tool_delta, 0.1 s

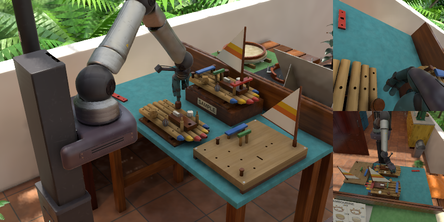R 25 878 1632, 1 100 -6, -10 6 99, 38, tips 15 21 124, 24 73 125, 6 73 125, -10 40 66, -21 39 59. Base. Camera 986, -1 50 86, 100 3 0

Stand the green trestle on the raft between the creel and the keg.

R491486492500500499490t500505500i500495500m500495500r500500499l499500499
